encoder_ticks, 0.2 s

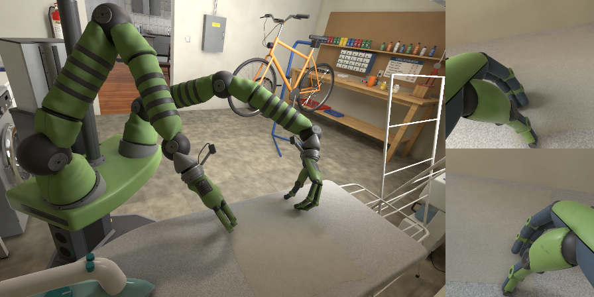R joints 102 -50 107 136 3 -10 75, 573 -142 896, 38 28 -88, 66 -75 5, 41, tips 15 13 146, 23 68 143, 7 69 143. L joints -13 61 -18 55 48 63 -57, 765 25 896, -32 -35 -88, -66 75 -5, 41, tips 15 -13 146, 23 -67 144, 7 -69 143. Torso joints 383. Camera 647 -620 1371, -20 86 -46, 95 28 12
3206,1482,3270,3590,2082,1931,2906,41,15,13,146,23,68,143,7,69,143,1898,2740,1841,2670,2596,2762,1394,41,15,-13,146,23,-67,144,7,-69,143,383

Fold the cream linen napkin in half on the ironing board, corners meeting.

3220,1486,3277,3586,2078,1929,2903,32,14,18,146,23,64,143,6,65,143,1898,2749,1840,2657,2593,2764,1402,31,15,-17,146,23,-62,144,6,-65,144,382
